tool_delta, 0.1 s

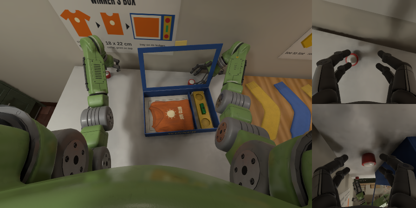R 244 638 484, -64 77 -7, 8 -3 -100, 75, tips 18 -45 146, 18 45 146, -18 46 147, -18 -46 146. L -279 608 542, -5 93 37, 99 0 13, 64, tips 18 40 147, 18 -40 146, -18 -40 147, -18 40 147. Base. Camera 674, 0 90 44, 100 0 0

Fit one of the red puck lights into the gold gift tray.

R488499511500500500500t500500500i500500500m500500500r500500500 L500500500500500500501t500499500i500500500m500500500r500500500 B500500500
